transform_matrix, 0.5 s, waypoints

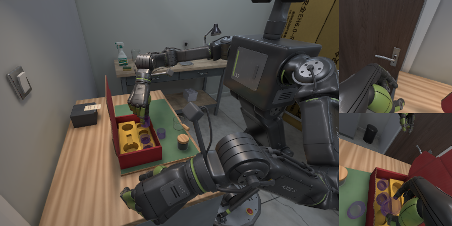R 540 -14 124, -1 0 -100, 49 87 0, 21, tips 15 23 124, 15 72 125, 6 45 63, -10 42 56, -22 41 51. L 620 311 184, 35 -66 -67, -88 -47 0, 14, tips 15 -26 124, 15 -67 125, 6 -44 75, -10 -40 66, -21 -39 59. Base. Camera 622 529 502, -27 -79 -54, -95 32 2
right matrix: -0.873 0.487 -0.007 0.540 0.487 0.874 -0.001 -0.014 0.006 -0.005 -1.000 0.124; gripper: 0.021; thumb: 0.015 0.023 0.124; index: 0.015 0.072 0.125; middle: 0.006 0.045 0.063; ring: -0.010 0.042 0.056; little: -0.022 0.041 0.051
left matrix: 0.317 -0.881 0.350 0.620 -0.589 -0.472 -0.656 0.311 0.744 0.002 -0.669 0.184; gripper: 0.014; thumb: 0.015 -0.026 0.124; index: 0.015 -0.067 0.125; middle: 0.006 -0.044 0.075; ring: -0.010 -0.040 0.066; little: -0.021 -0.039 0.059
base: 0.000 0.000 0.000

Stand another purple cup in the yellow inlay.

right matrix: -0.763 0.646 -0.004 0.550 0.646 0.763 -0.003 -0.028 0.001 -0.005 -1.000 0.083; gripper: 0.005; thumb: 0.016 0.040 0.120; index: 0.017 0.056 0.121; little: -0.021 0.041 0.052
left matrix: 0.317 -0.881 0.350 0.620 -0.589 -0.473 -0.656 0.311 0.743 0.002 -0.669 0.184; gripper: 0.015; thumb: 0.015 -0.027 0.125; index: 0.015 -0.068 0.125
